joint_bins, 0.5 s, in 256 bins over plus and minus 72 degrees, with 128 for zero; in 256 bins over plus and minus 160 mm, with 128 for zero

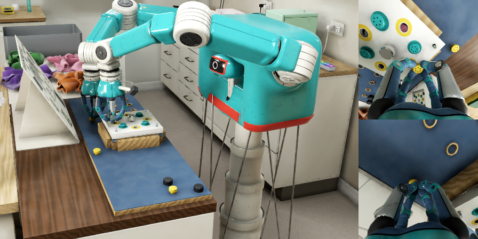R joints 92 45 -93 85 101 -73 -28, 513 -175 48, -1 0 -100, 10 100 0, 0, tips 0 -7 124, 8 0 124, 0 7 124, -7 0 125. L joints 116 15 -115 66 -46 65 137, 497 -12 95, -1 -1 -100, 16 99 -1, 16, tips 0 14 123, 15 0 122, 0 -15 122, -14 0 122. Torso joints 446. Base. Camera 847 1300 656, -37 -84 -39, -92 39 3

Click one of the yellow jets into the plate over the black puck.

127 128 128 125 128 127 125 0 128 150 107 100 128 94 128 101 92 155 128 91 127 129 134 129 123 132 101 1 128 128 127 128 128 128 128 128 128 128 128 128 128 128 128 128
